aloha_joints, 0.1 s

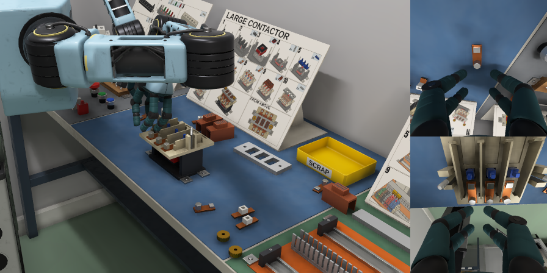R joints 95 35 -99 127 -74 87 -15, 274 -83 122, -27 -8 -96, 27 -96 1, 16, tips 19 -16 131, 19 16 132, -19 16 131, -19 -16 131. L joints 106 55 -129 140 -121 76 -147, 355 213 49, 26 17 -95, -53 85 0, 38, tips 19 27 131, 19 -27 131, -19 -27 131, -19 27 131. Torso joints 718. Base. Camera 9 -1178 681, 31 83 -47, 94 -34 3
[1.844, 0.960, -2.251, 2.446, -2.117, 1.325, -2.571, 0.34, 0.019, 0.027, 0.131, 0.019, -0.027, 0.131, -0.019, -0.027, 0.131, -0.019, 0.027, 0.131, 1.664, 0.602, -1.732, 2.209, -1.299, 1.515, -0.264, 0.15, 0.019, -0.016, 0.131, 0.019, 0.016, 0.132, -0.019, 0.016, 0.131, -0.019, -0.016, 0.131, 0.718, 0.000, 0.000, 0.000]

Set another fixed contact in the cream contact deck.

[1.847, 0.959, -2.249, 2.448, -2.113, 1.327, -2.571, 0.34, 0.019, 0.027, 0.131, 0.019, -0.028, 0.131, -0.019, -0.027, 0.131, -0.019, 0.027, 0.131, 1.704, 0.896, -1.771, 2.278, -1.296, 1.555, -0.379, 0.14, 0.019, -0.016, 0.131, 0.019, 0.016, 0.131, -0.019, 0.016, 0.131, -0.019, -0.016, 0.131, 0.717, 0.000, 0.000, 0.000]
